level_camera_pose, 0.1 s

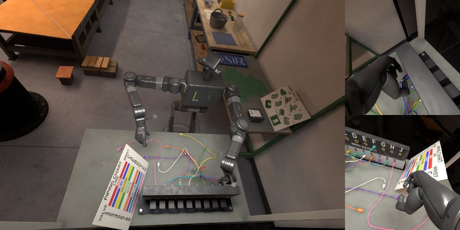R -17 1004 461, 36 93 -5, -14 0 -99, 14, tips 18 27 106, 17 68 107, 7 43 74, -10 40 66, -21 40 59. L 500 1045 218, -24 95 -20, -97 -24 3, 16, tips 18 -25 108, 18 -67 108, 6 -44 67, -10 -42 59, -22 -40 54. Base. Camera 2057, 12 81 57, 99 -15 0
R496751365536593495486500401014t500500500i500500500m500500500r500500500l500500500 L625761305476595480403476503016t500500500i500500500m500500500r500500500l500500500 B500500500

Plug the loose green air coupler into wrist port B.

L625755313479596482402480509015t500498499i500500499m500500505r500503504l500500503
